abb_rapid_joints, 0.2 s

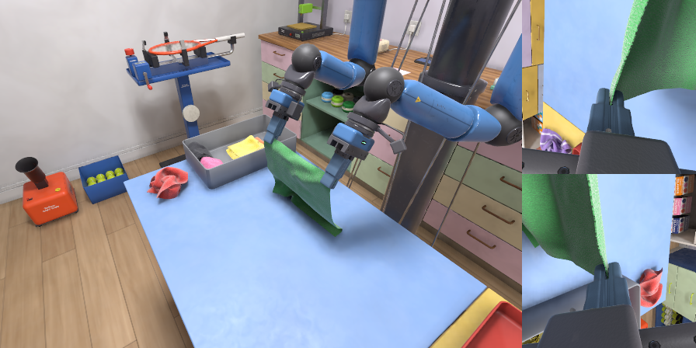R joints -11 -12 128 -3 -82 -86, 461 -152 201, 56 6 -83, 82 9 56, 2. L joints -30 -7 123 -17 -86 -62, 461 73 200, 56 2 -83, -83 -3 -56, 2. Torso joints 777. Base. Camera 850 402 607, -42 -66 -62, -83 56 -3
T_ROB_R: MoveAbsJ [-11.1,-12.3,128.5,-2.7,-81.9,-85.6], vmax, fine, tool0;
T_ROB_R: g_MoveTo 1.9;
T_ROB_L: MoveAbsJ [-29.8,-6.9,123.3,-17.2,-86.3,-62.0], vmax, fine, tool0;
T_ROB_L: g_MoveTo 1.9;
Set_torso [777.0];
Set_base [0.0,0.0,0.0];

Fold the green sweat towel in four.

T_ROB_R: MoveAbsJ [-9.8,-7.7,122.8,-1.6,-84.4,-86.6], vmax, fine, tool0;
T_ROB_R: g_MoveTo 0.2;
T_ROB_L: MoveAbsJ [-27.1,-3.2,118.1,-14.6,-87.0,-64.1], vmax, fine, tool0;
T_ROB_L: g_MoveTo 0.0;
Set_base [-0.1,0.0,0.0];
